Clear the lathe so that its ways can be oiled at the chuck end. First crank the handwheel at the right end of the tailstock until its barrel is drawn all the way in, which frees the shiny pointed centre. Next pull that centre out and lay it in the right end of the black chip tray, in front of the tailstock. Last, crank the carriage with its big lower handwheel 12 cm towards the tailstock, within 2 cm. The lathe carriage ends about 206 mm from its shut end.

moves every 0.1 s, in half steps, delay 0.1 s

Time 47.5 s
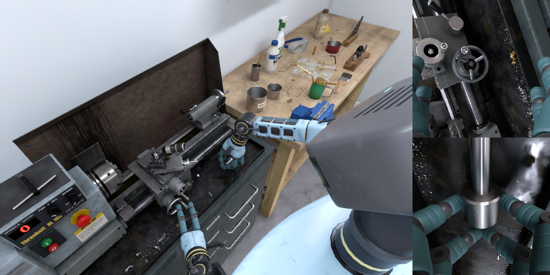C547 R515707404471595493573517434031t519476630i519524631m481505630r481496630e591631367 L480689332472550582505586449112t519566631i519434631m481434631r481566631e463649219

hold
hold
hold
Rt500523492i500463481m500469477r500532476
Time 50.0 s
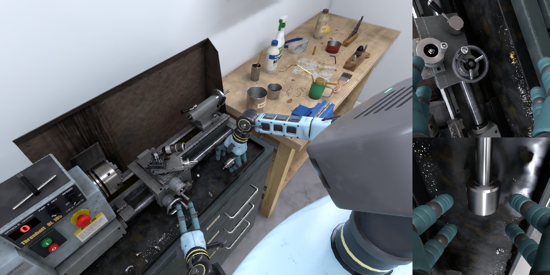C547 R516701404471596494573517434056t519464631i519536631m481536631r481464631e594629368 L480689332472550582505586449112t519566631i519434631m481434631r481566631e463649219

R570406525
R584402533
R594400535
R598398537
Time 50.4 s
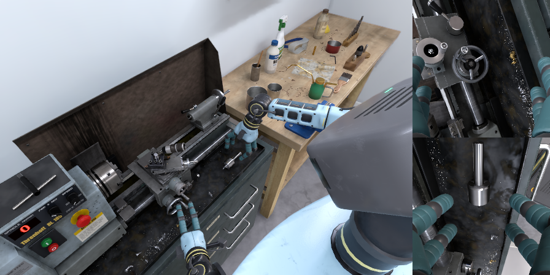C547 R527687409471596494573518434056t519464631i519536631m481536631r481464631e604623370 L480689332472550582505586449112t519566631i519434631m481434631r481566631e463649219

R597402535
R591406534
R574424527
R555444520
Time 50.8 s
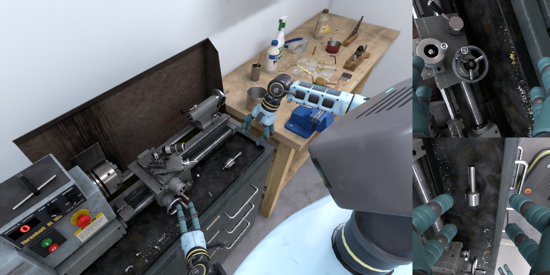C547 R541672414471596494573518434056t519464631i519536631m481536631r481464631e616616370 L480689332472550582505586449112t519566631i519434631m481434631r481566631e463649219

R533468510
R516482504
hold
hold
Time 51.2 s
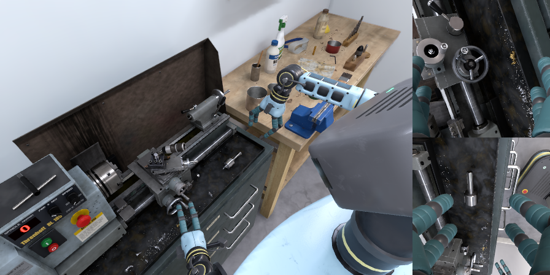C547 R547667417471596493573517434056t519464631i519536631m481536631r481464631e620613369 L480689332472550582505586449112t519566631i519434631m481434631r481566631e463649219

R501498498
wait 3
R499500497
R496500498
hold
hold
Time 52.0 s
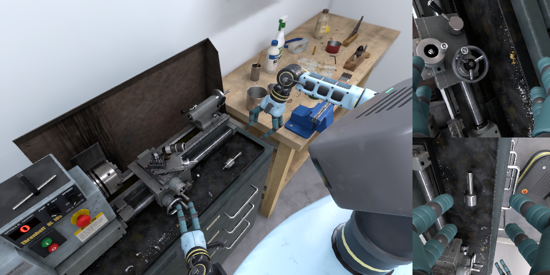C547 R547667417471596493573517434056t519464631i519536631m481536631r481464631e620613369 L480689332472550582505586449112t519566631i519434631m481434631r481566631e463649219

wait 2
Lt500495502i500503501m500503501r500497501
Lt500470509i500516506m500516506r500484506
Lt500442507i500534509m500534509r500466509
Lt500422494i500548507m500548507r500452507
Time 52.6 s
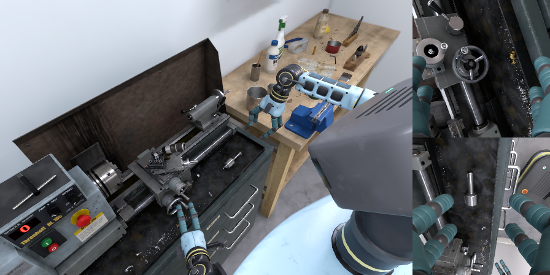C547 R547667417471596493573517434056t519464631i519536631m481536631r481464631e619613369 L480689332472550582505586449104t519558635i519438633m481438633r481562633e463649219

Lt500429480i500542503m500542503r500459503
Lt500455480i500529500m500529500r500471500
Lt500480488i500513499m500513499r500486499
Lt499491494i500510499r500494499
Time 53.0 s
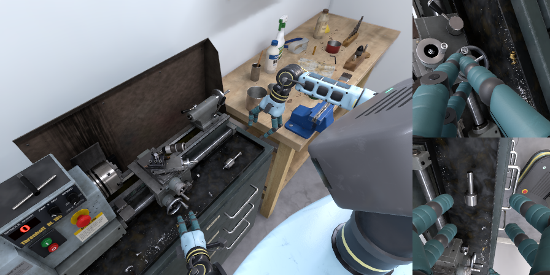C547 R547667417471596493573517434056t519464631i519536631m481536631r481464631e619613369 L480689332472550582505586449000t519483630i519473641m481484640r481516640e463649219

Lt495496496i500517495m500507494r500493494
Lt490506500i500517483m500504484r500496484
Lt486516502i500517470m500498474r500503474
Lt488516502i500511468m500497473r500504473
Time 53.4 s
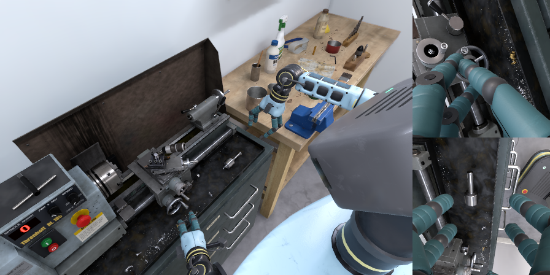C547 R547667417471596493573517434056t519464631i519536631m481536631r481464631e619613369 L480689332472550582505586449000t514484630i519475638m481493635r481507635e463649219

Lt494510500i500505479m500495478r500505478
Lt496506500i500499489m500496491r500504491
Li500499495m500496497r500504497
Lt499500500m500498497r500501497
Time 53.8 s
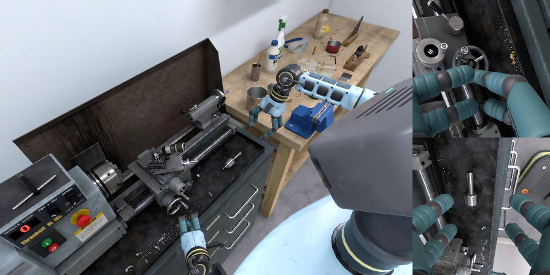C547 R547667417471596493573517434056t519464631i519536631m481536631r481464631e619613369 L480689332472550582505586449000t503499631i519486610m481489608r481511608e463649219

L498498504t499500500i500501497
L498498512r500500498
L496498529t499500501m500500499
L493496548e498526544
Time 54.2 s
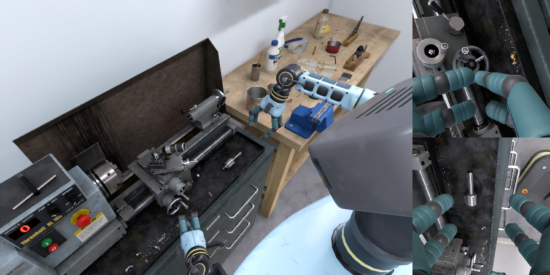C547 R547667417471596493573517434056t519464631i519536631m481536631r481464631e619613369 L480689333472550582505586449000t502500632i519487606m481487606r481512606e463650219

L487496559
L481496558
L478498547
L477498535
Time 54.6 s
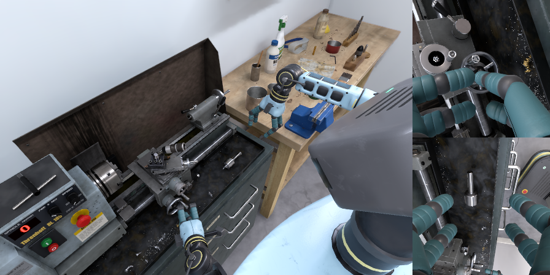C547 R547667417471596493573517434056t519464631i519536631m481536631r481464631e619613369 L478689341472550582505586449000t501500633i519487606m481487605r481513606e462654226

L476498517
L472500492
L484502492
L512504515
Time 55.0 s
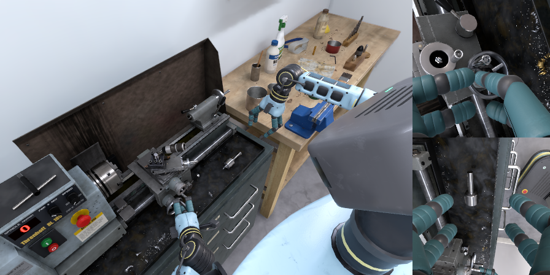C547 R547667417471596493573517434056t519464631i519536631m481536631r481464631e620613369 L474689345472550582505586449000t501500633i519487606m481487605r481513606e461654229

L533512535
L541524542
L534536531
L520546517500502500500
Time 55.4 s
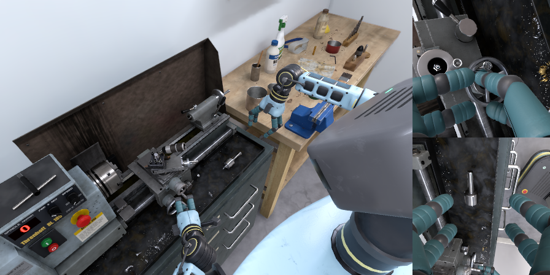C547 R546667417471596493573517434056t519464631i519536631m481536631r481464631e619613369 L477690348472550582505586449000t501500633i519487606m481487605r481513606e464657232

L509552505
L500550496t500502500e503502504
L497540494
L499526497t500504501
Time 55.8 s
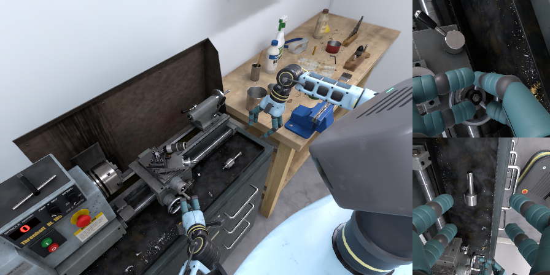C547 R547667417471596493573517434056t519464631i519536631m481536631r481464631e620613369 L479697350472550582504586449000t501496631i519487606m481487605r481513606e467659234

L501514503t500506502
L507504508
L505502507t500506502
L502504501t500505502
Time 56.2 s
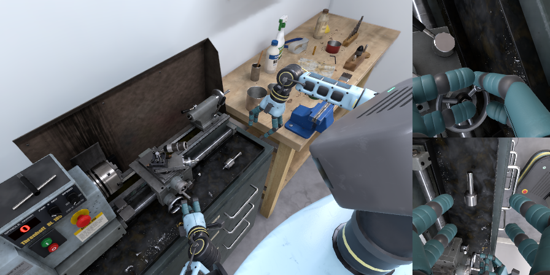C547 R547667417471596493573517434056t519464631i519536631m481536631r481464631e619613369 L480700351473550582504586449000t502497631i519487606m481487605r481513606e468660235

L490508488t500502501
L478512473t500499500
L467508460
L458500451t498499499
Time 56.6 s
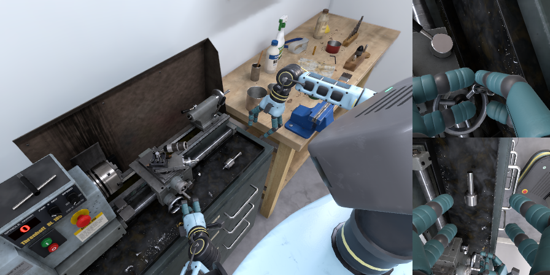C547 R547667417471596493573517434056t519464631i519536631m481536631r481464631e620613369 L479702351473550582504586449000t503500633i519487606m481487605r481513606e468659235

L456486450t498499499
L463470458
L476456472t498498499
L490446488
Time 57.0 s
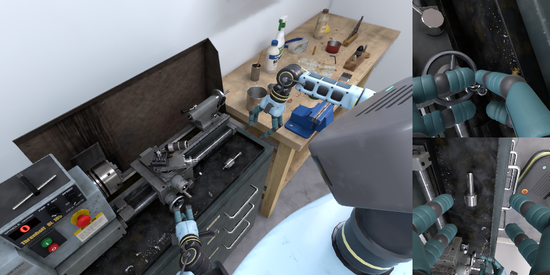C547 R547667417471596493573517434056t519464631i519536631m481536631r481464631e620613369 L473701344473550582504586449000t502501633i519487606m481487605r481513606e463655229

L502444501t498497498
L509450509t498495498
L510460507
Lt499494497e493502510
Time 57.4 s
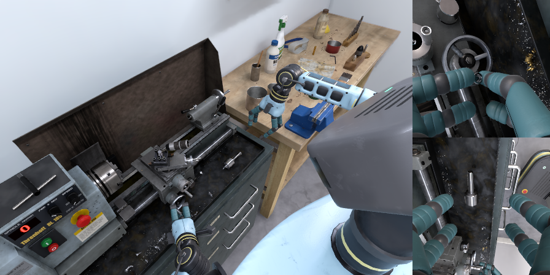C547 R546667417471596493573517434056t519464631i519536631m481536631r481464631e620613369 L472693343472550582504586449000t501503634i519487606m481487605r481513606e460653228

L503488499t499495497
Lt499495497
Lt499493497
hold
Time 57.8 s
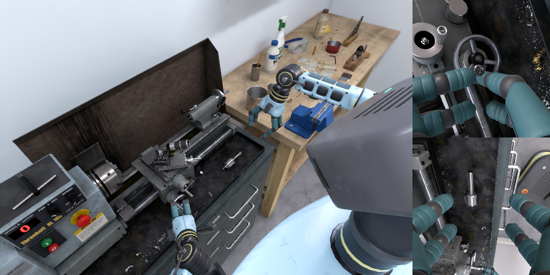C547 R546667417471596493573517434056t519464631i519536631m481536631r481464631e620613369 L473690344473550582504586449000t501502633i519487606m481487605r481513606e459653228

Lt499492497
Lt499494497
hold
hold
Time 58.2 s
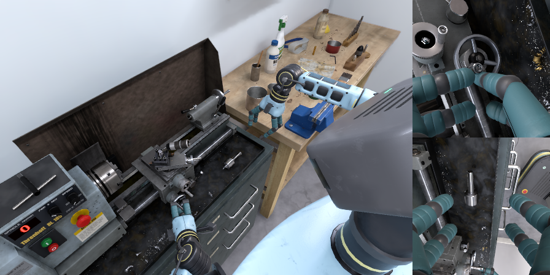C547 R546667417471596493573517434056t519464631i519536631m481536631r481464631e620613369 L473690344473550582504586449000t501498632i519487606m481487605r481513606e459653228

L499500497
L498500495
L503496499t499498498
L513490509
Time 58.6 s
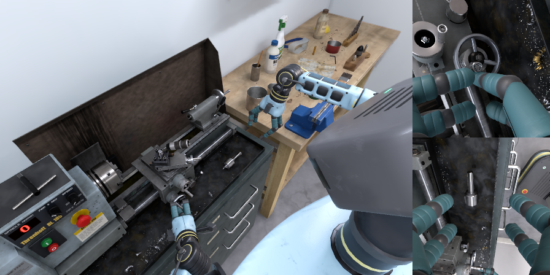C547 R546667417471596493573517434056t519464631i519536631m481536631r481464631e620613369 L473690344473550582504586449000t501496631i519487606m481487605r481513606e459653228

L528486528t499500499
L542488544t499500499
L552500552
L554512553
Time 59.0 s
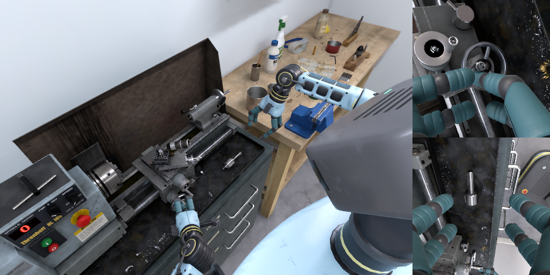C547 R546667416471596493573517434056t519464631i519536631m481536631r481464631e619613369 L476689348472550582504586449000t501497631i519487606m481487605r481513606e461656231

L543530543
L530542529t499500500
L514552512
L503556499t499503501e508502506
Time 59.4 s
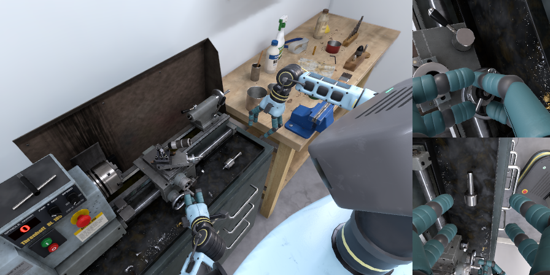C547 R547667417471596493573517434056t519464631i519536631m481536631r481464631e620613369 L483693355472550582504586449000t502494630i519487606m481487605r481513606e468661238

L497548494t499505502
L495536493t499507502
L501520498t499508503
L506508505t498510504
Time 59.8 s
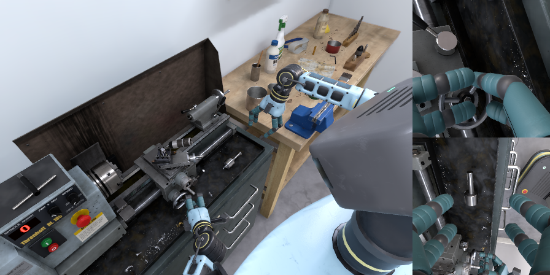C547 R547667417471596493573517434056t519464631i519536631m481536631r481464631e620613369 L483700354473550582504586449000t502495630i519487606m481487605r481513606e470661239

L507502508
L504502505t499507502
L491508491t500501500
L479512476t500497499
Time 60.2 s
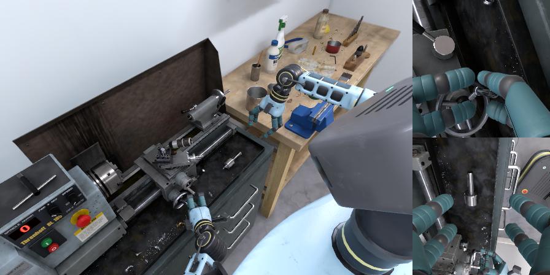C547 R547667417471596493573517434056t519464631i519536631m481536631r481464631e619613369 L484701356473550582504586449001t501504634i519487606m481487605r481513606e471662240

L465508459t500496499
R500498496 L454500449t500497499
L454484449
L461466457t498497498
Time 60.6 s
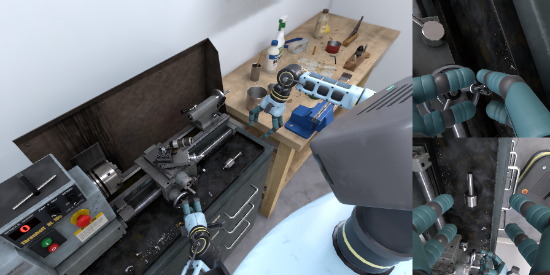C547 R547667417471596493573517433056t519464631i519536631m481536631r481464631e620613369 L479702351473550582504586449000t502503634i519487606m481487605r481513606e468660236

L477452475t498496498
L492444489t498496497
L504442502e483496507
L509448509e488502514
